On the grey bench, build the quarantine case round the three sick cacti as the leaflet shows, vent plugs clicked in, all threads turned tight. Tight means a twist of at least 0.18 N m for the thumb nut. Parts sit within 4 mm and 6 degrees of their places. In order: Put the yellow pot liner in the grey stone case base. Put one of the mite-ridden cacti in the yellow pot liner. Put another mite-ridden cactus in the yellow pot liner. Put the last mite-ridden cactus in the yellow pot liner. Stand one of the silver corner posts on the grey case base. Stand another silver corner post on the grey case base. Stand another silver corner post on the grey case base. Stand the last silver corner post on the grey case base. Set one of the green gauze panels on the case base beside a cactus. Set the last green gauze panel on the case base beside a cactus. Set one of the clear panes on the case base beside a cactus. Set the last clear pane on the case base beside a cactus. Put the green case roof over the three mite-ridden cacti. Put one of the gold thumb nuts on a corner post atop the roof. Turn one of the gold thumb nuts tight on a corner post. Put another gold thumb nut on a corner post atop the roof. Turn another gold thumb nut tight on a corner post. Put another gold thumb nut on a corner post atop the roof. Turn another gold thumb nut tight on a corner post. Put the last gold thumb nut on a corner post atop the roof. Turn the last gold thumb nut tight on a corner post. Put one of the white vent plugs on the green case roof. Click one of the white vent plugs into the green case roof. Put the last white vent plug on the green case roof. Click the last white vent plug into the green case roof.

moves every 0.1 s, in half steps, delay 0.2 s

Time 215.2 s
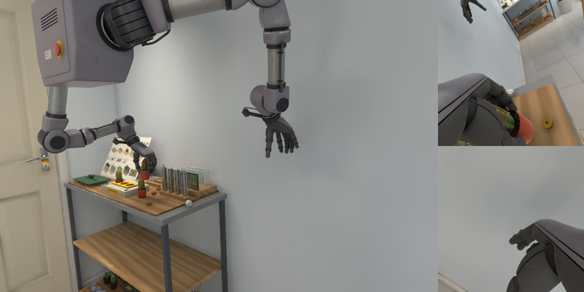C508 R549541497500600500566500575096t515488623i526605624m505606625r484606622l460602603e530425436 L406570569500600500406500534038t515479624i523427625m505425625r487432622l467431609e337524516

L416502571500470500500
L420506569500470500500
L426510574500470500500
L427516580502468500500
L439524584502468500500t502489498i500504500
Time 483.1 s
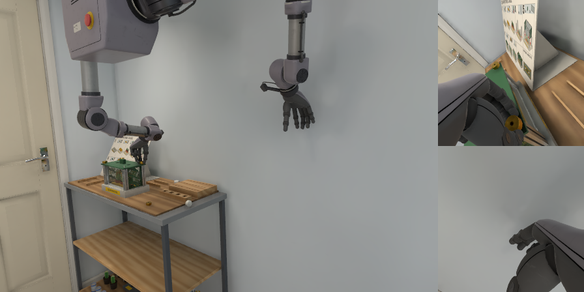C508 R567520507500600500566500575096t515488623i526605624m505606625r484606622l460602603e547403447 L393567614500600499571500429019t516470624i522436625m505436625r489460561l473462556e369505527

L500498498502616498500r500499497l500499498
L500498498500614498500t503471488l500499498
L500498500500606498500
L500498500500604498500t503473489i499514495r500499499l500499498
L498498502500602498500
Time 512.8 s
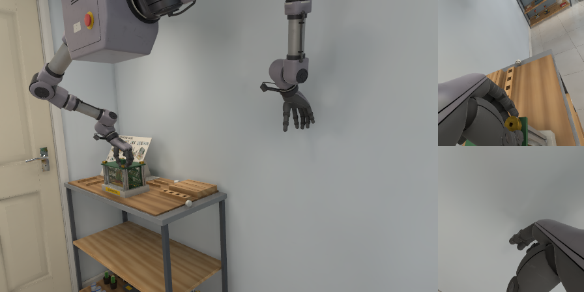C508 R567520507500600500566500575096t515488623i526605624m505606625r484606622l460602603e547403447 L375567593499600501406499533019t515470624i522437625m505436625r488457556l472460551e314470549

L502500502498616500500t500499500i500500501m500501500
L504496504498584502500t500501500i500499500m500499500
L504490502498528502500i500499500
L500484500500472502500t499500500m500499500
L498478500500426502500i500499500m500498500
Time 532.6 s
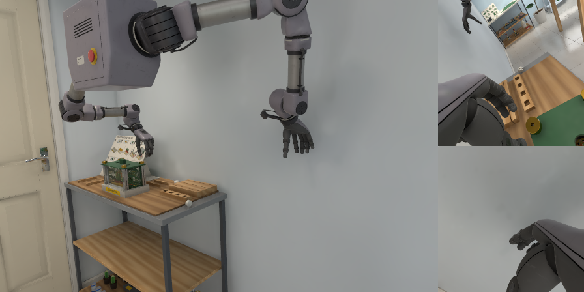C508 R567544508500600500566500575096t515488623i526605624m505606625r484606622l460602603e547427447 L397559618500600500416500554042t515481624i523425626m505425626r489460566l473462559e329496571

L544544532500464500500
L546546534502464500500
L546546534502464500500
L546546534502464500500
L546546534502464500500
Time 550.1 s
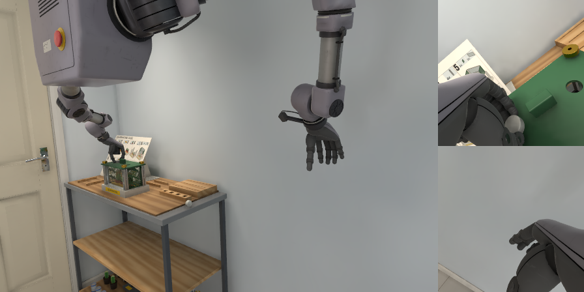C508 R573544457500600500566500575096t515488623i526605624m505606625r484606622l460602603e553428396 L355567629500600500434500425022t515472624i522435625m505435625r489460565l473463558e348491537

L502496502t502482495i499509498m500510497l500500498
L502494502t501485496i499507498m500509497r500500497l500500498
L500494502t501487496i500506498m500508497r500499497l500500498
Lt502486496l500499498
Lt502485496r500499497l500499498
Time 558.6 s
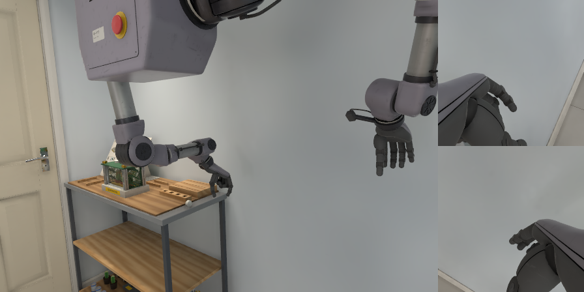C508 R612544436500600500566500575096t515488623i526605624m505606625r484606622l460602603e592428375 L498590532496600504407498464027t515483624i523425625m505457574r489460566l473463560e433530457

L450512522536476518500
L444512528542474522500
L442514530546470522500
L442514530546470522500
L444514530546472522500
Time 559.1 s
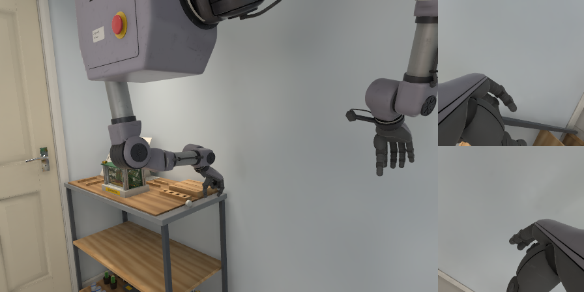C508 R612544436500600500566500575096t515488623i526605624m505606625r484606622l460602603e592428375 L486592539480594528415498447027t515483624i523425625m505457574r489460566l473463560e432530449

L448514528544474522500
L448516528544476520500
L450516528540476518500
L456512528536478516500
L468508522530484514500
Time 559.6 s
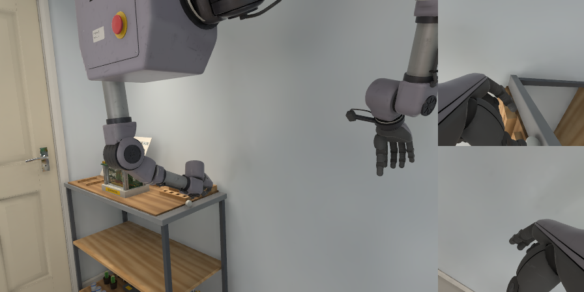C508 R612544436500600500566500575096t515488623i526605624m505606625r484606622l460602603e592428375 L471595547453571552431508428027t515483624i523425625m505457574r489460566l473463560e428530449

L480504514518490508500
hold
hold
hold
hold
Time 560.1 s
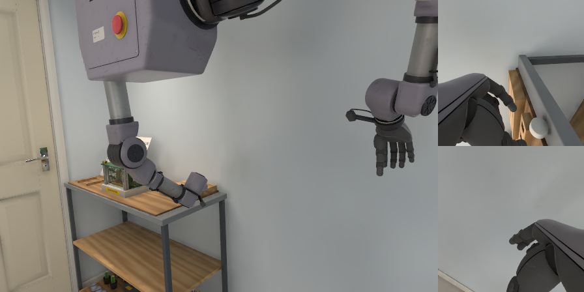C508 R612544436500600500566500575096t515488623i526605624m505606625r484606622l460602603e592428375 L464596552442557558438515423027t515483624i523425625m505457574r489460566l473463560e428530456

hold
L500500498
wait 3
L494516506
L488532510
L486534512
L490530508
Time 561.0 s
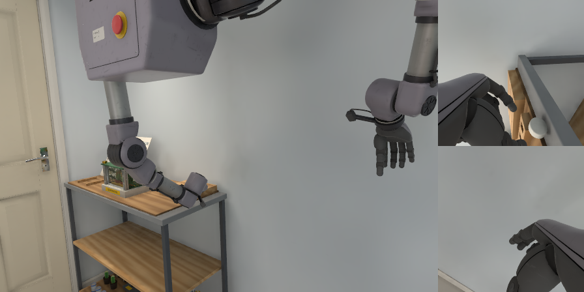C508 R612544436500600500566500575096t515488623i526605624m505606625r484606622l460602603e592428375 L464598552442557558438515423027t515483624i523425625m505457574r489460566l473463560e428530456

L492526508
L492520508
L494510506
hold
L500502498
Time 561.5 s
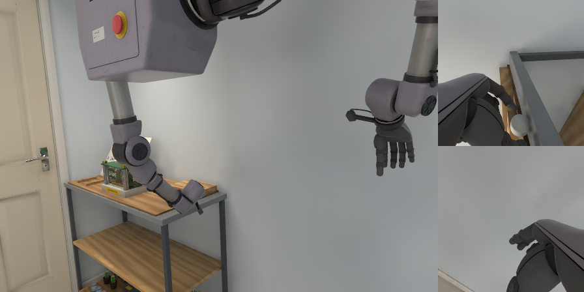C508 R612544436500600500566500575096t515488623i526605624m505606625r484606622l460602603e592428375 L461605554442557558438515423027t515483624i523425625m505457574r489460566l473463560e429530463

Lt500496500i500503500
Lt500492500i499506500
Lt500489500i499509500
Lt500493500i499508500
Lt501493499i500508499m500500499r500500499l500500499
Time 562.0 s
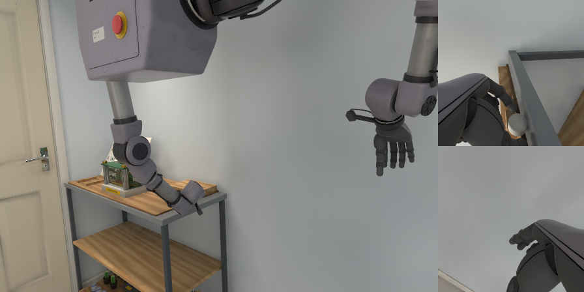C508 R612544436500600500566500575096t515488623i526605624m505606625r484606622l460602603e592428375 L460606554442557558438515423023t515480624i523427625m505457574r489460566l473463560e429530464

Lt502482495i499518494m500500497r500500497l500500498
Lt503470489i498528488l500500497
Lt504469487i498529486m500500497r500500497
L500490500t505468487i497530486m500500497r500500497l500500498
L500474500t507469488i497531486m500500497l500500498
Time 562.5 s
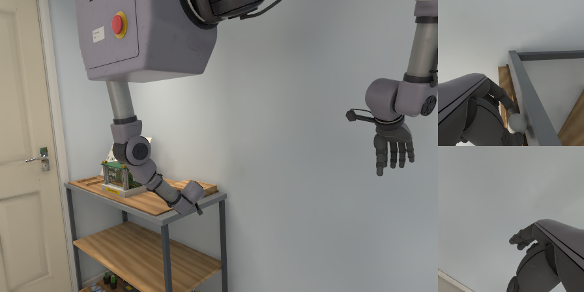C508 R612544436500600500566500575096t515488623i526605624m505606625r484606622l460602603e592428375 L460606554442557558438515423011t514472624i522435625m505456572r489460564l473463558e429530463

L500462500t508470488m500500497r500500497l500500498
L500460500t509472489i497529487m500500497r500500497l500500498
L500468500t510474491i498526489m500500497l500499498
L500484500t509476492i498524490m500500497r500499497l500499498
Lt508478492i498522491m500500497l500499498
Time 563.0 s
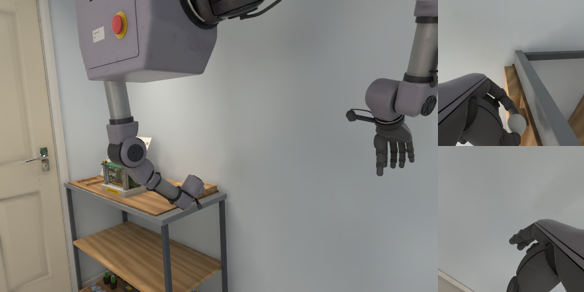C508 R612544436500600500566500575096t515488623i526605624m505606625r484606622l460602603e592428375 L461599554442558558438515423010t510471623i522436625m505456568r489460560l473463555e426530459

Lt507479493i498521492l500499498
Lt506480494i498520493m500499498r500499499
L494500502494500494500i498519493r500498499l500499499
L484498504484500482500t505480494l500499499
L472496506472500472500t505481494
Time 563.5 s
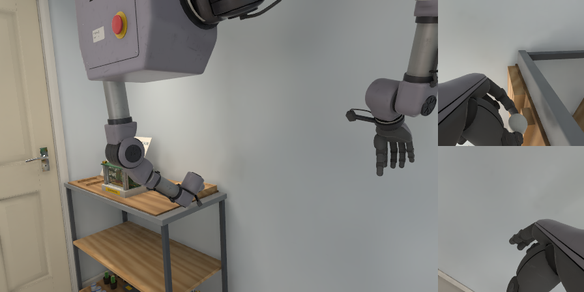C508 R612544436500600500566500575096t515488623i526605624m505606625r484606622l460602603e592428375 L460597554442557558438515423011t514472624i522435625m505456564r488459557l473461552e426530458

L466494506464500464500
L468494508460500460500t505479494
L470496508460500460500t504478493i498521492
L470498508458500460500t504477492i498522491
L468500506456498458500
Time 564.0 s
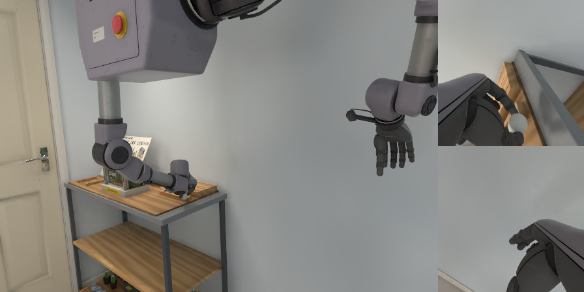C508 R612544436500600500566500575096t515488623i526605624m505606625r484606622l460602603e592428375 L454597555461583539442511420012t515472624i522435625m505455563r488457556l472460551e416530455

L468502506456500458500
L470504506456500458500
L470506508456500456500
L466508508456498458500
L466512506458498460500
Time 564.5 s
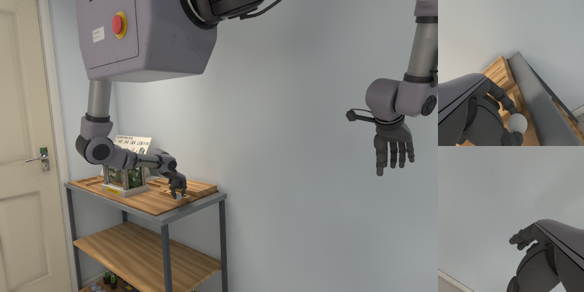C508 R612544436500600500566500575096t515488623i526605624m505606625r484606622l460602603e592428375 L448598556497600503443501418011t514471624i522435625m505455563r488457556l472460551e398525467

L468516506458498460500t506478493
L472516508462500462500
L478512508468500468500
L486510506478498478500
L492514502488498490500
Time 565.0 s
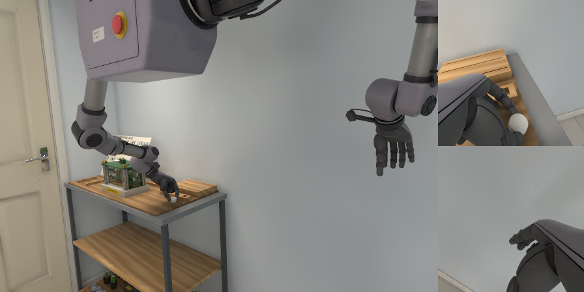C508 R612544436500600500566500575096t515488623i526605624m505606625r484606622l460602603e592428375 L441601556531589468442492419011t515472624i522435625m505455563r488457556l472460551e388515486

L498518500
L502520498
L500516498
L500508500500500500500
hold
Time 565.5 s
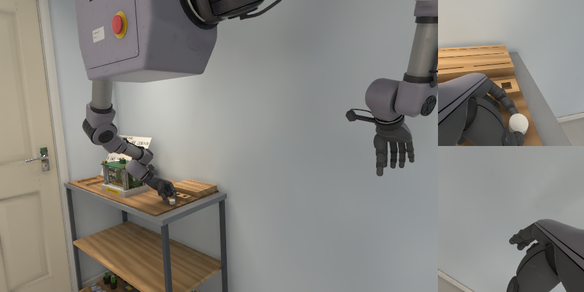C508 R612544436500600500566500575096t515488623i526605624m505606625r484606622l460602603e592428375 L439604557540582460441489420011t515472624i522435625m505455563r488457556l472460551e393514493

hold
Lt504481494i499518494
Lt501492498i499508498
Lt500501500i500499500
hold
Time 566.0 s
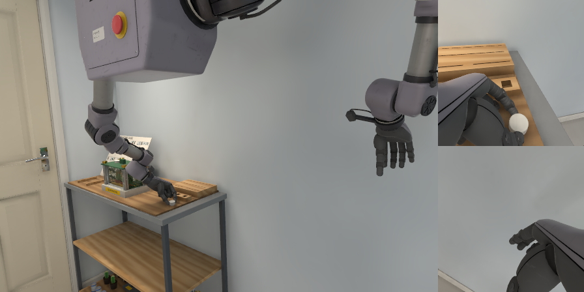C508 R612544436500600500566500575096t515488623i526605624m505606625r484606622l460602603e592428375 L439605557540582460441489420011t515472624i522435625m505455563r488457556l472460551e394514494

Li500499500
Lt501500500
Lt500502500i500498500
Lt500507500i500494500m500501502r500501502l500501502
Lt500511500i501489500m500501506r500502506l500501504
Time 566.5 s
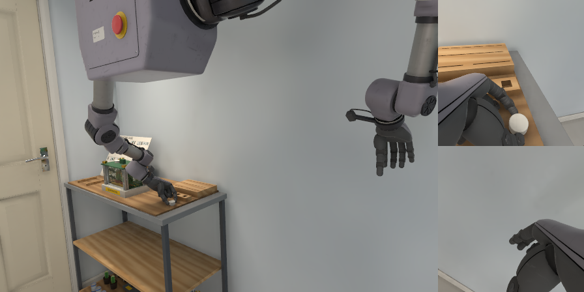C508 R612544436500600500566500575096t515488623i526605624m505606625r484606622l460602603e592428375 L439605557540582460441489420015t515474624i522433625m505455563r488457556l472460551e394514494

Lt500508500i501493500m500502507r500503507l501502506
Lt500503500m500501507r500502507l500502505
Lm500500505r500501505l500501504
Lm500499504l500500503
L496486504
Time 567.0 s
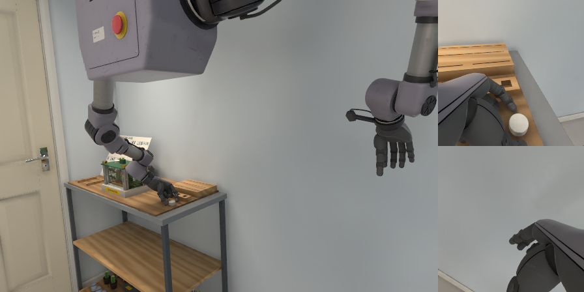C508 R612544436500600500566500575096t515488623i526605624m505606625r484606622l460602603e592428375 L439605557540582460441489420028t515483624i523424625m505457570r489460563l473462556e395514494

L492468508
L488462508
L492466508
L496478504
hold
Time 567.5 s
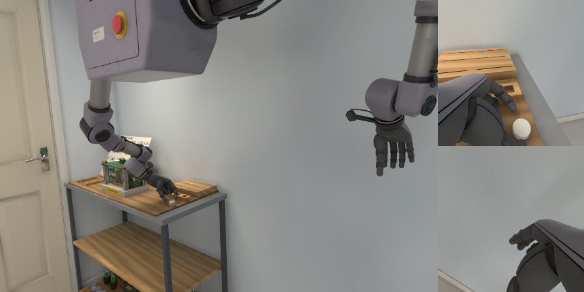C508 R612544436500600500566500575096t515488623i526605624m505606625r484606622l460602603e592428375 L438600558540582460441489420027t515483624i523424625m505456574r489460566l473462559e390513493

hold
hold
hold
Lt500502501i500497501m500500503
Lt500510502i501489502m500498518
Lt500520501i502478501m500478541
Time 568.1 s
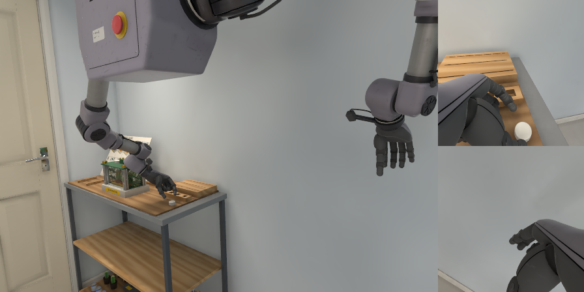C508 R612544436500600500566500575096t515488623i526605624m505606625r484606622l460602603e592428375 L437597558540582460441489420028t515483624i523424625m505456574r489460566l473462559e387512493

Lt500525498i502476498m500456545
Lt500520497i502485498m500445533
Li501491497m500462513
Lm500476502
Li500497499m500489499
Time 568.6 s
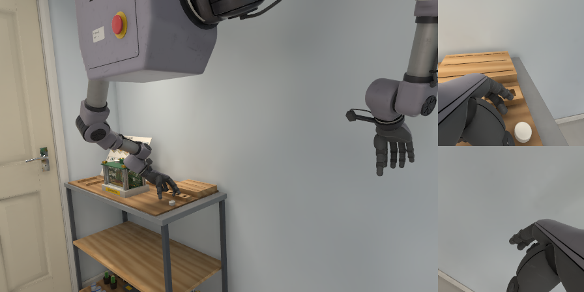C508 R612544436500600500566500575096t515488623i526605624m505606625r484606622l460602603e592428375 L437597558540582460441489420091t515510624i526398625m505410626r489460566l473462559e387512493

Lt500499500i500503501m500500499
L502496496508502508500t500496501i499509501m500507499
L502492490520506518500t500493501i499512501m500511500
L504490480530508528500t500491501i499511500m500511500
L508490478536508532500t500489500i499510500m500511500
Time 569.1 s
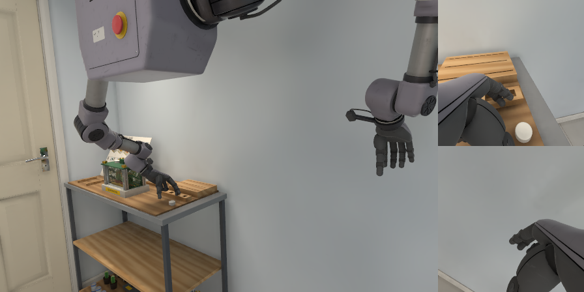C508 R612544436500600500566500575096t515488623i526605624m505606625r484606622l460602603e592428375 L437596558536585463441490420093t515510624i525402626m505401625r489460566l473462559e386512492

L512488478538510532500t500489500i499511500m500512500
L510488480538510530500t500489500i499511500m500511500
L506488484532508526500t500489500i499511500m500511500
L504492486526506522500t500489500i500505500m500505500
L502496494516504514500t500490500i500505500m500505500
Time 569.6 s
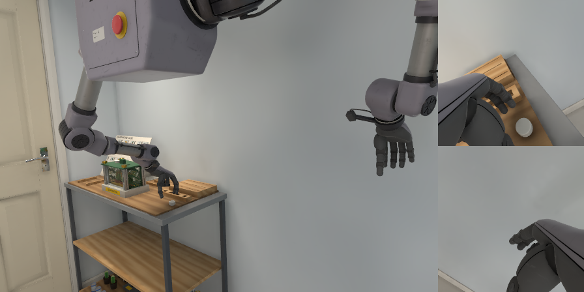C508 R612544436500600500566500575096t515488623i526605624m505606625r484606622l460602603e592428375 L438594554508599491436498423060t515493624i524418625m505419625r489460566l473462559e381516475

Lt500494500i500504500m500504500
Lt500501500i500501500m500501500
Lt500499500i500501500m500501500
L500502500m500499500
L506514504t500497500
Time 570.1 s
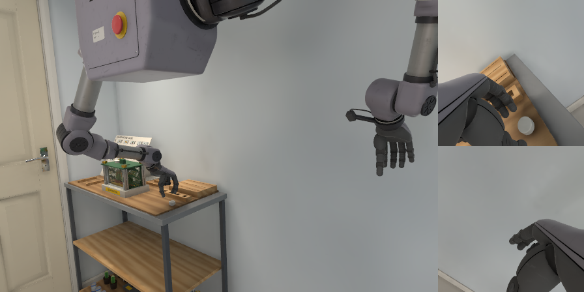C508 R612544436500600500566500575096t515488623i526605624m505606625r484606622l460602603e592428375 L438593553500600500434500425044t515484624i523425625m505425625r489460566l473462559e383518469

L514528508
L516534508t500499500
L512534504
L504530502
L502526502
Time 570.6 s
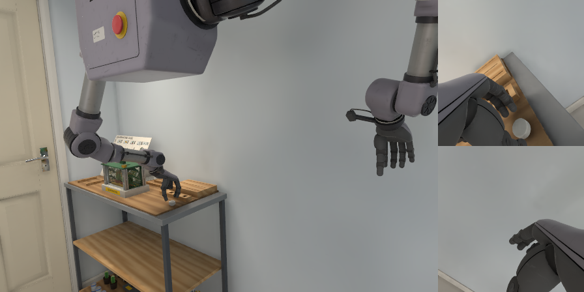C508 R612544436500600500566500575096t515488623i526605624m505606625r484606622l460602603e592428375 L441599554500600500434500425042t515482624i523425625m505424625r489460566l473462559e388521470

L500518500
hold
hold
Lt500499500i500501500m500501500
Lt500496500i500505500m500504500
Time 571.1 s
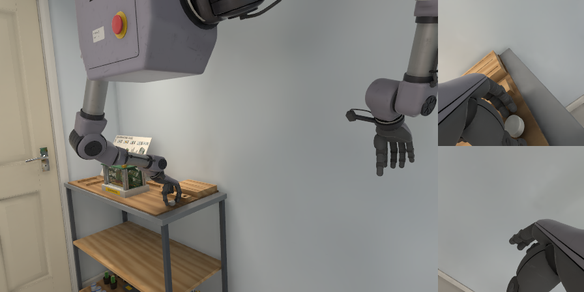C508 R612544436500600500566500575096t515488623i526605624m505606625r484606622l460602603e592428375 L441604554500600500434500425042t515482624i523425625m505424625r489460566l473462559e392523470

Lt500492500i499508500m500508500
Lt500490500m500510500
Lt500496500i499506500m500505500
Lt500496500i500505500m500505500
Lt500497499i500502499m500502499
Lt501484495i499507497m500507497r500500498l500500499
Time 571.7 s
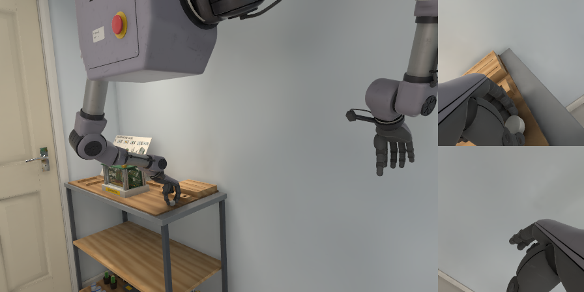C508 R612544436500600500566500575096t515488623i526605624m505606625r484606622l460602603e592428375 L441604554500600500434500425025t515474625i522434626m505433625r489460566l473462559e392523470

Lt503473490i499512496m500512495r500500497l500500497
L500482502t503472490i499513496m500513495
L500462502t503473490i499514496m500514494r500500497
L498454500r500500497l500500498
L500456500t503476491i499513496l500500498
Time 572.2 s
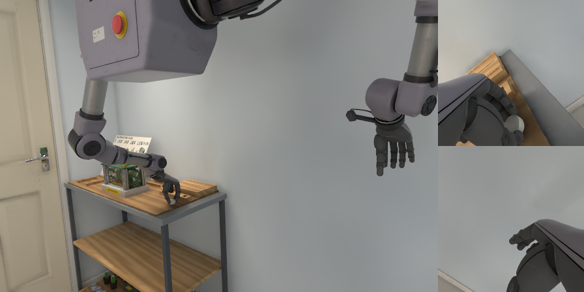C508 R612544436500600500566500575096t515488623i526605624m505606625r484606622l460602603e592428375 L441601554500600500434500425021t515470624i522435625m505434625r489460563l473462556e391522470

L500472500t503478492i499512496m500512495r500500497l500500498
L500488500t502480494i499511497m500511496l500499498
Lt502481494i499510497r500499497l500499498
Lt502483494i499509497m500510496l500499498
L500500502t502484496i499508498m500509497l500499498
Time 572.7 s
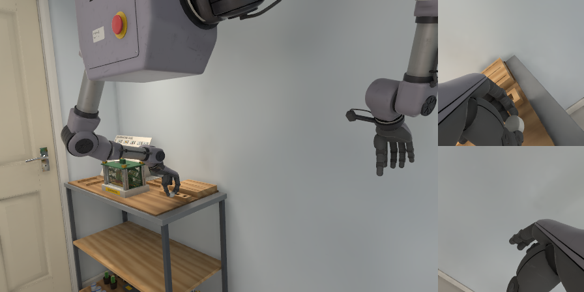C508 R612544436500600500566500575096t515488623i526605624m505606625r484606622l460602603e592428375 L441593554500600500434500425021t515471624i522435625m505435625r489460559l473462554e386520470

L484488516500496500500t502485496r500499499
L464470532500490500500t502483495l500499499
L444454548500486500500r500499499l500499499
L436448554500484500500t502483495r500498499
L430442560500484500500
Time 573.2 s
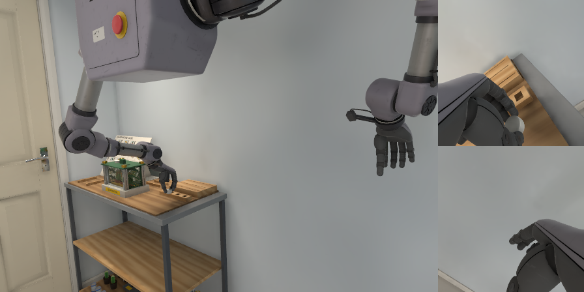C508 R612544436500600500566500575096t515488623i526605624m505606625r484606622l460602603e592428375 L436589559500600500438500422021t515471624i522436625m505435625r488458556l472460551e383518472

L430444562500484502500
L428446562500484502500
L428448562500482500500t502484496m500508497
L426448564502482500500
L428450564502482500500
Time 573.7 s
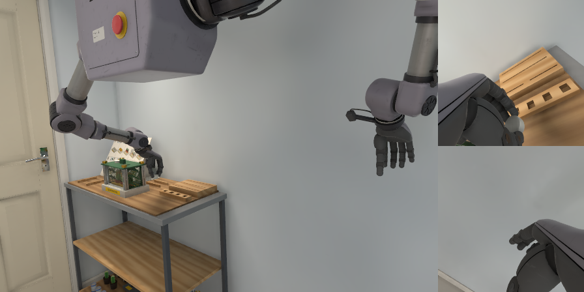C508 R612544436500600500566500575096t515488623i526605624m505606625r484606622l460602603e592428375 L418575574500600500450499413021t515471624i522435625m505435625r488457555l472460551e368502485

L426456562500482500500
L424460566500482502500t502485496i499507498
L422466567500482502500t502486496
L422476567500484500500m500507497
L420484567502484500500
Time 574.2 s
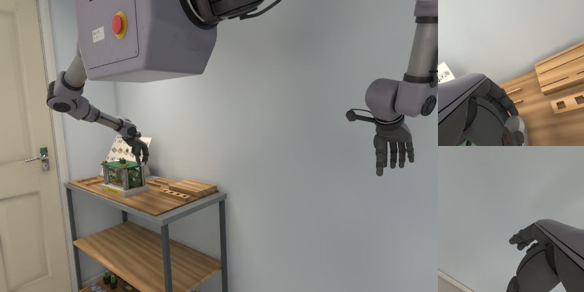C508 R612544436500600500566500575096t515488623i526605624m505606625r484606622l460602603e592428375 L398563592500600500465500406021t515471624i522435625m505435625r488457555l472460551e361485497

L424494566502484502500t501486496
L436500556500486502500
L452502542500490502500
L472502524500494502500
L488502510
